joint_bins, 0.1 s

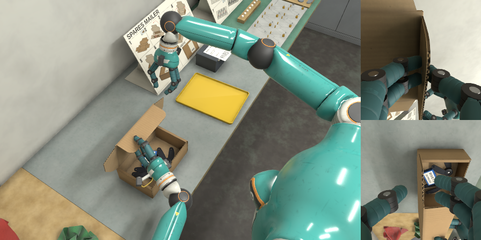R joints 100 37 -61 42 101 -94 -160, 628 -129 1041, -3 31 -95, -99 -13 -1, 33, tips 0 -26 145, 12 24 146, -12 25 147. L joints 50 47 -63 115 -53 -59 -84, 563 85 1008, 94 -27 21, -22 -2 97, 0, tips 0 10 145, 12 -5 147, -12 -4 145. Torso joints 470. Base. Camera 96 469 1881, 37 -49 -79, -80 -60 -1

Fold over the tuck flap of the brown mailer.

128 128 128 128 128 128 128 67 128 128 128 128 128 128 128 128 128 131 130 130 134 143 126 121 0 128 136 132 128 122 131 128 123 130 128 128 128 128
